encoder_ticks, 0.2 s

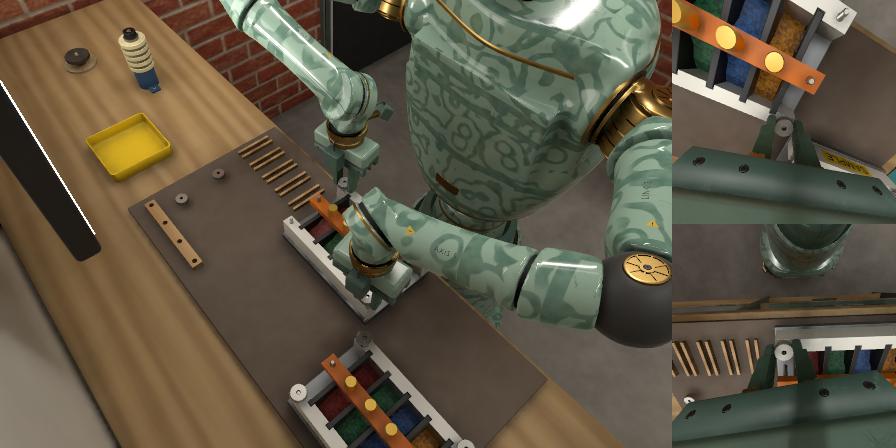R joints 119 31 -115 136 -114 81 -111, 336 -112 885, 0 0 -100, -18 98 0, 24. L joints 112 27 -109 107 121 -87 115, 467 95 886, 0 0 -100, -20 98 0, 23. Torso joints 252. Base. Camera 737 325 1597, -37 -43 -82, -76 65 1
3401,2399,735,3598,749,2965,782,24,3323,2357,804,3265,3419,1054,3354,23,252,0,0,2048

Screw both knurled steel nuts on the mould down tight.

3385,2402,750,3598,737,2984,909,18,3307,2362,825,3267,3417,1032,3235,17,252,0,0,2048
